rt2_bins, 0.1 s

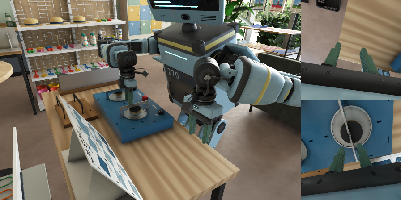R 369 -47 144, 0 1 -100, 7 100 1, 30. L 340 404 216, 0 1 -100, 6 -100 -1, 46. Base. Camera 745 780 614, -46 -76 -46, -86 52 0

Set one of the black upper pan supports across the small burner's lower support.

0 135 116 129 128 128 115 185 128 128 128 128 128 128 149 128 128 128
